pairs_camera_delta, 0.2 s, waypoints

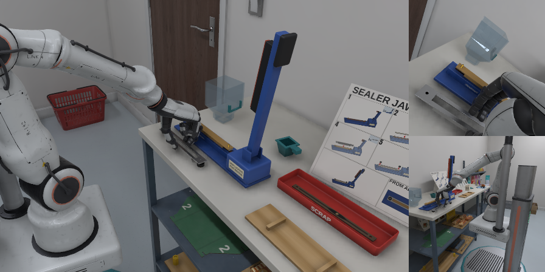R -78 20 1209, 3 85 53, 83 -32 45, 27, tips 21 42 176, 34 91 178, 9 91 177, -14 58 83, -30 58 75. Base. Camera 670, 1 -86 -52

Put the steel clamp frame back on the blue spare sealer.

position x=+0 y=-10 z=-5 rotation rx=+0.0 ry=+0.0 rz=-0.1 grip=-15 thumb thumb_x=+2 thumb_y=+17 thumb_z=-5 index index_x=-1 index_y=-8 index_z=-2 middle middle_x=-1 middle_y=-8 middle_z=-3 ring ring_x=-1 ring_y=+1 ring_z=-3 little little_x=+0 little_y=+1 little_z=-2 | base forward=+0 left=+0 turn_left=+0.0
